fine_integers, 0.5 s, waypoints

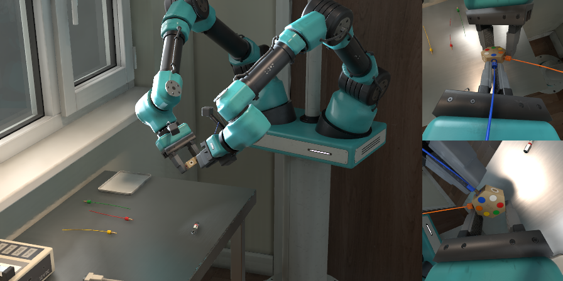R 686 -8 897, -2 64 -77, 87 -37 -33, 45. L 702 52 924, 1 -76 -64, -97 15 -19, 8. Camera 2128 1088 1611, -77 -55 -34, -57 82 -2
68602,-821,89660,-21593,-12614,-4331,4453,70153,5205,92448,15113,-19422,9104,823

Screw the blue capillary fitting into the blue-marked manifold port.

68623,-792,89696,-21591,-12596,-4325,3460,71167,4468,93205,3313,-27498,12790,10
